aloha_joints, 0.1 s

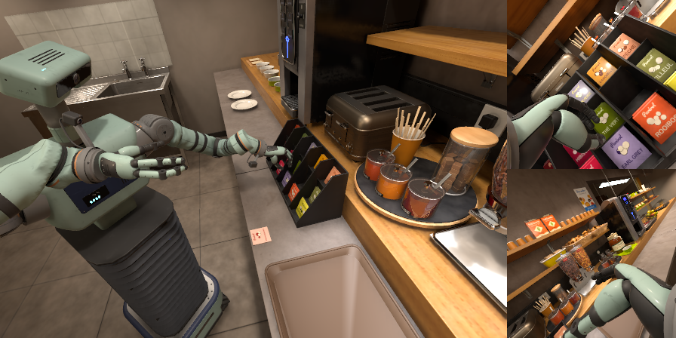R joints 107 61 -61 133 -163 75 -35, 452 35 1257, 29 94 -18, 96 -30 0, 81, tips 13 -10 103, 18 89 104, 3 90 105. L joints 12 49 10 126 44 -117 94, 460 472 939, 24 24 -94, -65 -68 -34, 18, tips 12 -24 105, 20 -54 105, 5 -55 105. Torso joints 217. Camera 811 -168 1478, -50 63 -60, 83 55 -11
[0.203, 0.850, 0.176, 2.207, 0.776, -2.038, 1.645, 0.22, 0.012, -0.024, 0.105, 0.020, -0.054, 0.105, 0.005, -0.055, 0.105, 1.862, 1.061, -1.064, 2.316, -2.853, 1.311, -0.618, 1.00, 0.013, -0.010, 0.103, 0.018, 0.089, 0.104, 0.003, 0.090, 0.105, 0.217]

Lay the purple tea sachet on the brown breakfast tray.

[0.198, 0.851, 0.173, 2.203, 0.768, -2.025, 1.643, 0.22, 0.012, -0.024, 0.105, 0.020, -0.055, 0.106, 0.005, -0.054, 0.105, 1.862, 1.061, -1.064, 2.316, -2.853, 1.311, -0.618, 1.00, 0.013, -0.010, 0.103, 0.018, 0.089, 0.104, 0.003, 0.090, 0.105, 0.217]
